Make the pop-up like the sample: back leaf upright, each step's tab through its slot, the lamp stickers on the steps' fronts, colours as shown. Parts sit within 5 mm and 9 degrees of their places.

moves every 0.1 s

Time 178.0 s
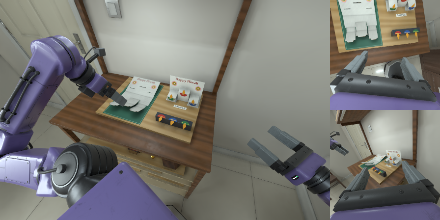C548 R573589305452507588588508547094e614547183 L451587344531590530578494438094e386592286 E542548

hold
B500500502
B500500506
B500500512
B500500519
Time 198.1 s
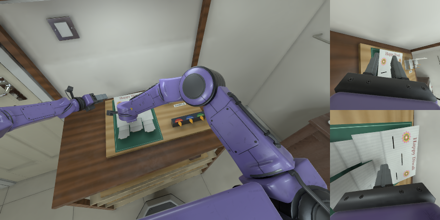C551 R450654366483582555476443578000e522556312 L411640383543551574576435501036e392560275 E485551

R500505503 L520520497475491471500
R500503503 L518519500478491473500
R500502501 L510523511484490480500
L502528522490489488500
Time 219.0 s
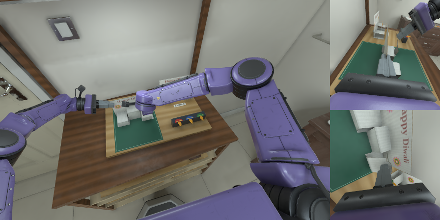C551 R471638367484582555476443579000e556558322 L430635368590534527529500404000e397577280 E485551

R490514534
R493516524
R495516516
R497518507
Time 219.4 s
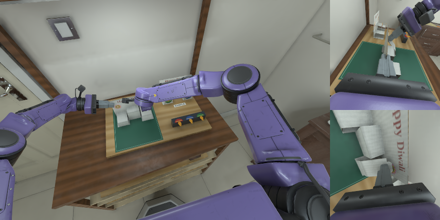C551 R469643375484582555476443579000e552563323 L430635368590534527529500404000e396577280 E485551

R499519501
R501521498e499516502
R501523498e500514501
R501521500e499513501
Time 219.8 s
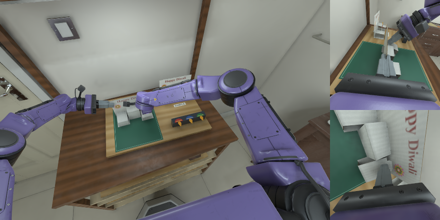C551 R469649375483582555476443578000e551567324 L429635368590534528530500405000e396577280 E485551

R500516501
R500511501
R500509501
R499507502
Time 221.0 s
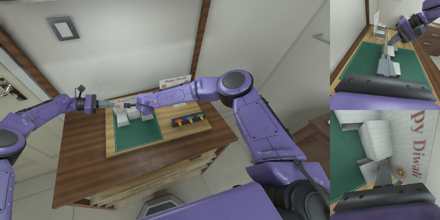C551 R469650373483582555476443578000e551568324 L430635367590534527529500404000e396577280 E485551

R513496457
R515501451
R515505452
R511515466
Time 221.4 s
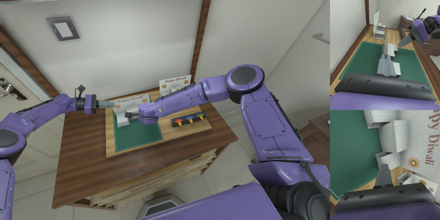C551 R474650358483582555476442578000e555563324 L430635368590534527529500404000e397577280 E485551

R506522482
R500522499
R497515509
R496507513
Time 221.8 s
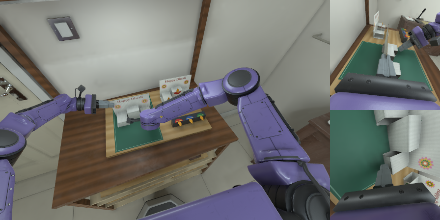C551 R474656357483582555476443578000e555566324 L430635367590534527529500404000e397577280 E485551

R496502513
R497500511
R497500509
R498500507
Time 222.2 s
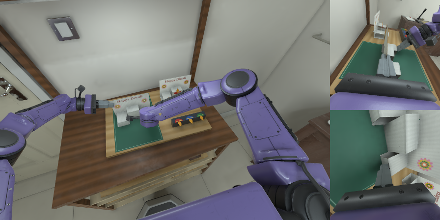C551 R473656361484582555476443579000e554567324 L429635368590534528530500405000e396577280 E485551

R498500503
R501500495
R503499487
R506498480
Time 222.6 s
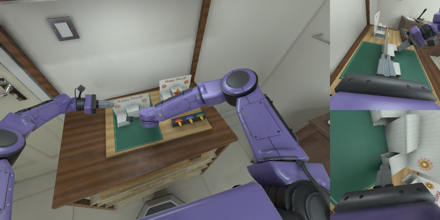C551 R474656359484582555476443579000e554567324 L430635368590534528529500404000e396577280 E485551

R507498477
R506499483
hold
R501500497
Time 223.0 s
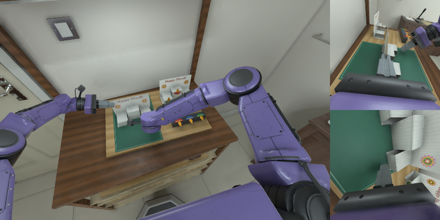C551 R475656354483582555476442578000e555565324 L430635368590534527529500404000e397577280 E485551

hold
hold
R504499494501500500500e504501500
R509497487503501500500
R520495474508503500500
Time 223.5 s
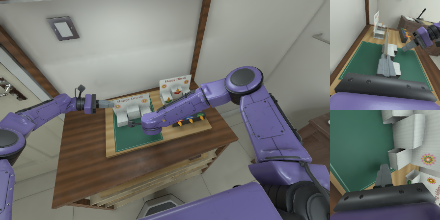C551 R477655351484581556477441577000e556565324 L430635367590534527529500404000e397577280 E485551

R530493466513504501526
R540492462520507501500
R547492464527509502500
R550493469532511503500
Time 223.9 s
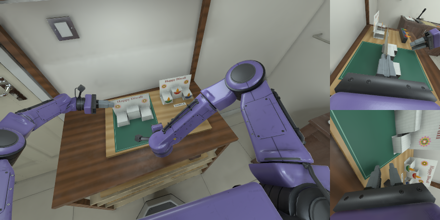C551 R490653339488566574483425564026e555560323 L430635368590534527529500404000e396577280 E485551

R551493474534511503500
R552493481535511504500
R552493488534511504500
R550494499530509503500
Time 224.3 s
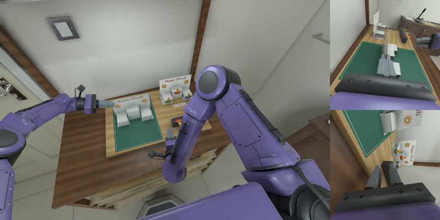C551 R507651333495534594493406533026e534559319 L430635368590534527529500404000e397577280 E485551

R544496509525508503500
R535498516518506502500
R525499518512504501500
R515500513
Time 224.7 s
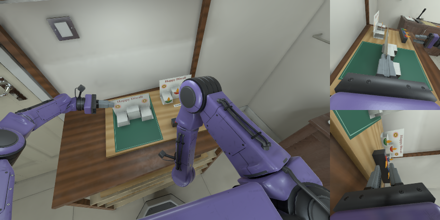C551 R518650337501515599496401515026e522564315 L430635367590534527529500404000e396577280 E485551

hold
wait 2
R500500501
hold
R500500503
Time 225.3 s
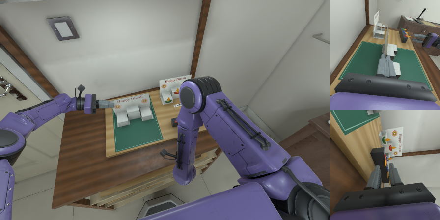C551 R519650339501513599496401513026e522565315 L430635367590534527529500404000e396577280 E485551

R500500507
R500500513
R500501519
R500501521
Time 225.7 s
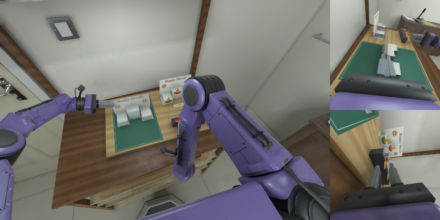C551 R519650343501513599496401513026e524564316 L430635367590534527529500404000e396577280 E485551

R500501519
R500500514
hold
R500500503500500500474
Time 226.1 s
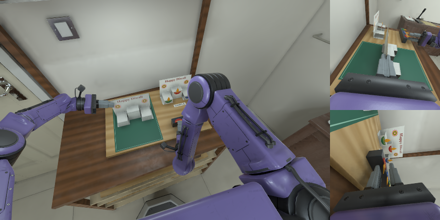C551 R519650347501513599496401513026e528563318 L430635367590534527529500404000e396577280 E485551

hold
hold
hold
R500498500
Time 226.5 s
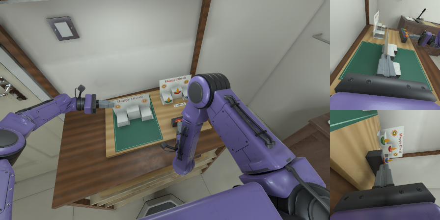C551 R519650347501513599496401513001e528563318 L430635368590534527529500404000e396577280 E485551

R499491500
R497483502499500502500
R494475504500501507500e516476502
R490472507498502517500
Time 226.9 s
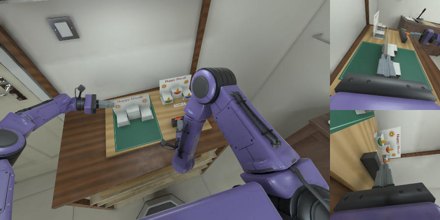C551 R518645348501513599500401513002e530559318 L430635368590534527529500404000e396577280 E485551

R486472508495504529500
R482475508490505540500
R479478507485506546500
R476480506481507548500
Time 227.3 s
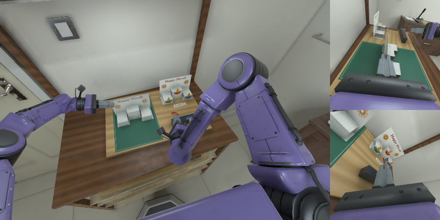C551 R512637350499526597542412523001e548553321 L430635367590534527529500404000e397577280 E485551

R473482506478508547500
R471484505477510546500
R469486505475513545500
R467489504474516544500
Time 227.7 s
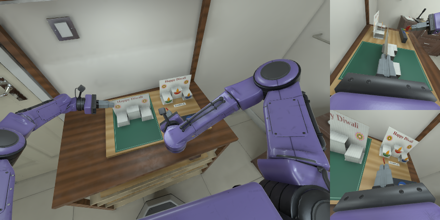C551 R503632352492548588581452533001e573558321 L430635367590534527529500404000e396577280 E485551

R466491504473519543500
R465493503472521541500
R464495503471524539500
R463497503470526536500
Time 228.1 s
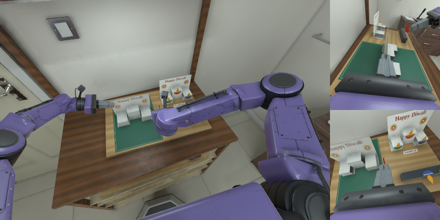C551 R491629353485568572598503518001e580567320 L430635367590534527529500404000e396577280 E485551

R463499503469528534500
R463501503469530532500
R463503503468532529500
R464505503468533526500
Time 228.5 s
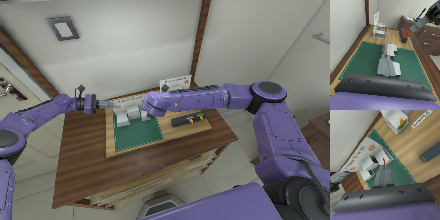C551 R480630354480583551590536477001e575576322 L430635367590534527529500404000e396577280 E485551

R465506503467534523500
R466508503467536521500
R467510504467537518500
R469513505466538515500
